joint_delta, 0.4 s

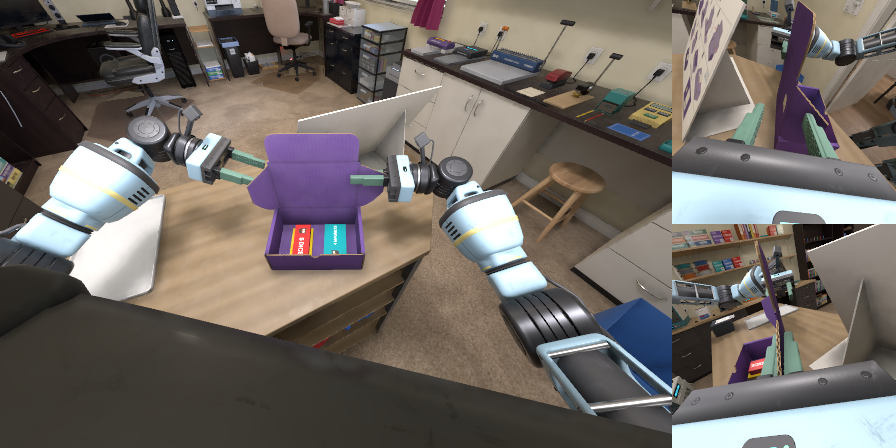R joints 71 8 -36 63 115 -71 -74, 567 56 170, -14 99 -5, 99 13 -1, 4. L joints 63 55 -30 84 128 -77 -71, 529 283 178, 12 -93 -34, -99 -13 0, 54. Torso joints 453. Base. Head 12 51. Camera 160 16 502, 62 13 -78, 21 -98 0

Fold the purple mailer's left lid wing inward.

R496501500509496511504496 L485506503532499521513501 B500500500
